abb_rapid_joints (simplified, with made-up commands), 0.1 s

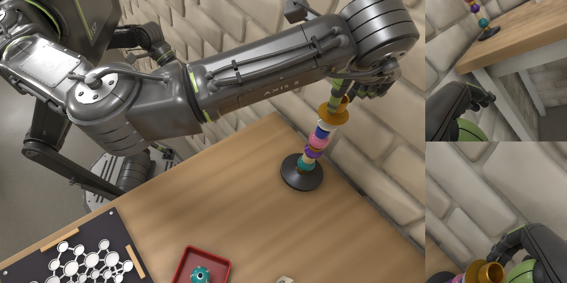R joints 104 37 -86 54 113 -77 -35, 620 -238 1168, -2 -1 -100, 60 80 -2, 27, tips 15 25 124, 24 67 126, 6 67 125, -10 40 66, -21 39 59. L joints -25 3 -30 136 -1 -60 1, 289 -7 862, 16 -28 -95, -87 41 -27, 96, tips 15 12 123, 21 -106 124, 4 -106 125, -13 -107 122, -28 -104 102. Torso joints 457. Base. Camera 434 -613 1553, -6 56 -83, 99 11 1
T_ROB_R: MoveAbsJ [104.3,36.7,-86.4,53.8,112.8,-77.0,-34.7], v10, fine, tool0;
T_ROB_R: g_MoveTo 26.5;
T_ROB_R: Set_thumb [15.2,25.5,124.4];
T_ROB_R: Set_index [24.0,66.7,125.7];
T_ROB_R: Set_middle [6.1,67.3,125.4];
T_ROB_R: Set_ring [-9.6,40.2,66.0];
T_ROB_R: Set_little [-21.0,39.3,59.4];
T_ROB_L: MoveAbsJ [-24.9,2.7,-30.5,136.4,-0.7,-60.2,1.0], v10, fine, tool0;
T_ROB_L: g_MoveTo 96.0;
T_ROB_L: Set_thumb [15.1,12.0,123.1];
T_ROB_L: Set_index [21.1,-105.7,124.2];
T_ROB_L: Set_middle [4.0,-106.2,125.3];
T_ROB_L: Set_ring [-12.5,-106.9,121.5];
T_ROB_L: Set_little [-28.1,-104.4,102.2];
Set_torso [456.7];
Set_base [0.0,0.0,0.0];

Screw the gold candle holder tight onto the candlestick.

T_ROB_R: MoveAbsJ [102.5,31.7,-82.8,42.3,116.6,-85.4,-52.5], v500, fine, tool0;
T_ROB_R: g_MoveTo 10.1;
T_ROB_R: Set_thumb [15.2,24.5,124.4];
T_ROB_R: Set_index [24.0,62.7,125.7];
T_ROB_R: Set_middle [6.1,62.3,125.4];
T_ROB_R: Set_ring [-9.6,40.2,66.2];
T_ROB_R: Set_little [-21.6,39.3,59.7];
T_ROB_L: MoveAbsJ [-25.0,2.6,-30.6,136.4,-0.8,-60.2,1.0], v10, fine, tool0;
Set_base [-0.1,0.1,0.0];
